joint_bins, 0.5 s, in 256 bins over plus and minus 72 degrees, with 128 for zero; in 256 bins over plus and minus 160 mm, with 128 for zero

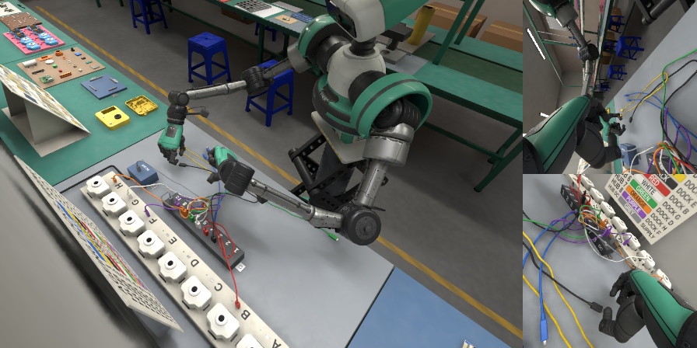R joints 53 20 -37 68 62 -70 -38, 605 -95 37, 0 0 -100, 51 86 0, 11, tips 18 28 106, 18 65 108, 7 44 74, -10 40 66, -21 39 60. L joints 35 38 -21 103 94 -75 -102, 506 104 160, 56 -42 -71, 51 85 -11, 13, tips 18 -27 107, 17 -67 108, 6 -43 74, -10 -40 66, -22 -39 59. Torso joints 273. Base. Camera 561 689 796, -23 -63 -74, -96 28 6

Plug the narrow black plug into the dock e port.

128 128 128 128 128 128 128 30 128 128 128 128 128 128 128 128 128 128 128 128 128 128 128 136 123 123 119 132 117 107 34 128 128 128 128 128 128 128 128 128 128 128 128 128 128 128 128 128 128 128
